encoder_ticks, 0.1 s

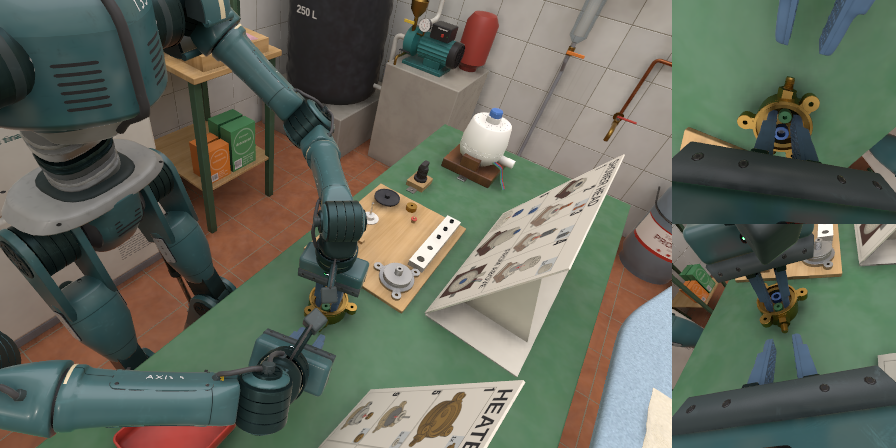R joints 50 29 -65 68 -69 63 -82, 499 -50 48, -10 79 -60, 99 13 0, 24. L joints 51 12 -63 77 -131 95 -29, 484 45 29, 0 0 -100, -99 -12 0, 20. Torso joints 454. Base. Camera 640 -383 652, -26 68 -68, 88 46 12
2616,2383,1308,2826,1258,2762,1118,24,2627,2185,1333,2923,556,3134,1714,20,454,0,0,2048

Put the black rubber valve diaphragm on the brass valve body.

2615,2382,1307,2826,1257,2761,1119,24,2642,2193,1345,2955,572,3162,1732,30,454,0,0,2048
